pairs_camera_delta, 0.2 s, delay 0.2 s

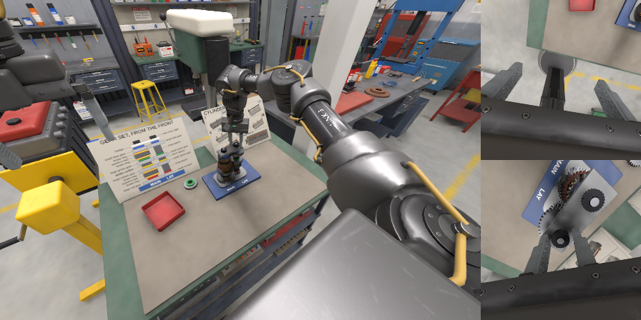R -21 -76 797, 0 73 68, -99 -8 9, 34. L -277 -24 273, 0 73 68, 82 -39 42, 110. Base. Head -35 43. Camera 723, 0 -73 -68

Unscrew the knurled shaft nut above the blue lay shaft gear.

R: position x=+0 y=+0 z=+0 rotation rx=+0.0 ry=-2.5 rz=-2.3 grip=-34 | L: position x=+0 y=+0 z=+0 | base forward=+0 left=+0 turn_left=+0.0
